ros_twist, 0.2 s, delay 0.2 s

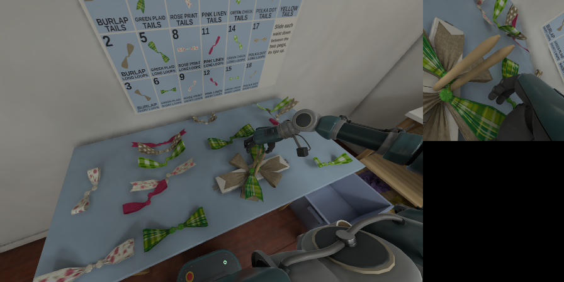R 432 -329 914, 16 -4 -99, 43 90 3, 66, tips 15 3 124, 24 83 126, 6 85 126, -10 42 58, -22 41 52. Base. Head -17 49. Camera 126 -29 1409, 63 -19 -75, -30 -96 0

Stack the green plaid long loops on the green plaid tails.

twist: {linear: {x: 0.129, y: -0.009, z: 0.043}, angular: {x: -0.02, y: 0.01, z: -0.75}}
gripper: {position: 0.078}
thumb: {thumb_x: 0.000, thumb_y: 0.008, thumb_z: 0.001}
index: {index_x: 0.000, index_y: 0.000, index_z: 0.000}
middle: {middle_x: 0.000, middle_y: 0.000, middle_z: 0.000}
ring: {ring_x: 0.000, ring_y: 0.002, ring_z: 0.005}
little: {little_x: 0.000, little_y: 0.000, little_z: 0.000}
cmd_vel: {linear: {x: 0.000, y: 0.000}, angular: {z: 0.00}}
head: {pan: 0.00, tilt: 0.00}
